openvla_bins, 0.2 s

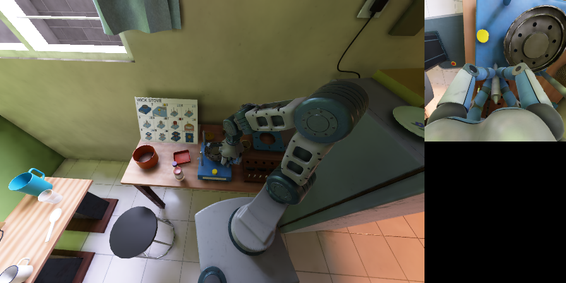R 87 94 744, 0 61 79, 64 -61 47, 8, tips 0 -13 156, 14 0 156, 0 14 156, -13 0 155. Base. Head -11 52. Camera 772, 0 -61 -79

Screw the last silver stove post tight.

129 129 128 127 179 192 0 128 128 128 128 128 128 128 128 128 128 128 128 128 128 128 128 128
